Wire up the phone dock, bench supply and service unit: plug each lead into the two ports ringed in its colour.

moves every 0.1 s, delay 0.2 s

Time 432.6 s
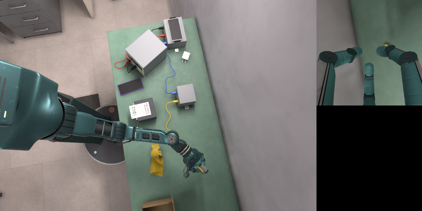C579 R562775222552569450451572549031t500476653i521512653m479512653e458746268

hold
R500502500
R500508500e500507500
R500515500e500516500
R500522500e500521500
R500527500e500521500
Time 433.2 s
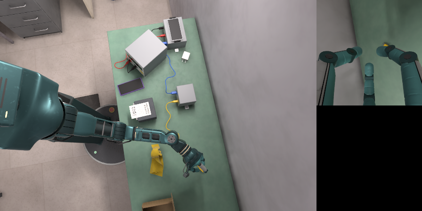C579 R562777222552569450451572548031t500476653i521512653m479512653e458747268

R500525500e500521500
R500521500e500521500
R500519500e500521500
R500519500e500521500
R500520500e500521500
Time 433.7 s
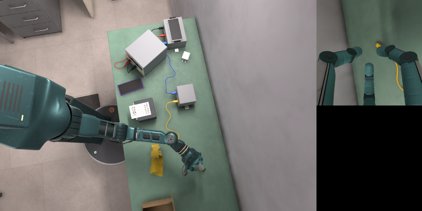C579 R562790222552569450451572548031t500476653i521512653m479512653e458758268

R500520500e500521500
R500516500e500521500
R500509500e500515500
hold
hold
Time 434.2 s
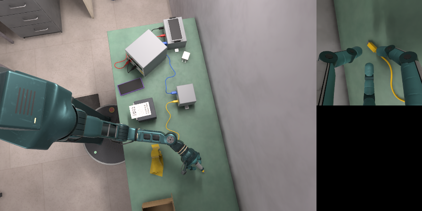C579 R562800222552569450451572548031t500476653i521512653m479512653e458769268

hold
hold
R507504494t500501500i499499500m501499500
R514508489500500501500
R515510487
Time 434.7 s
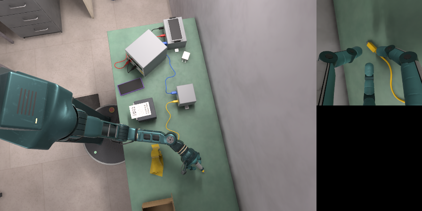C579 R562800222552569450451572548031t500476653i521512653m479512653e458771268

R513511489
R508511494500499500500
R502511498
R499511500
R500510500
